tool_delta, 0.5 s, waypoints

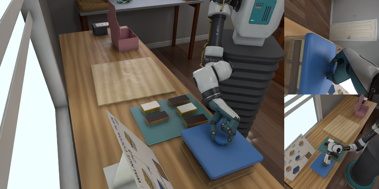R 266 543 460, -27 73 -63, 91 -1 -41, 14, tips 15 25 124, 15 63 125, 7 45 63, -10 43 56, -22 42 51. Base. Camera 647, 0 60 80, 100 1 0

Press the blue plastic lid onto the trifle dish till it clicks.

R512500510500501500486t503516496i502483495m500500500r500500500l500500500 B500500500
